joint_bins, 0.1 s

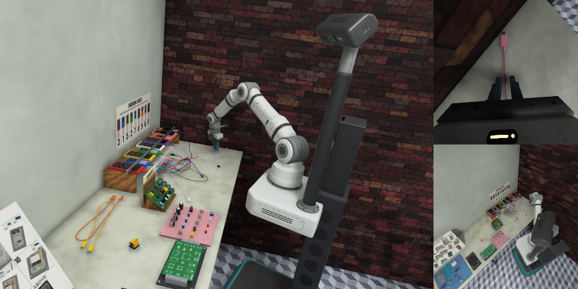R joints 30 60 74 -17 46 96, 611 -376 823, -7 -19 -98, -91 41 -1, 18. Torso joints 532. Base. Camera -156 1207 1549, 40 -84 -37, -87 -47 12

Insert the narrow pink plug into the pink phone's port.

128 129 128 128 127 128 41 128 128 128 128
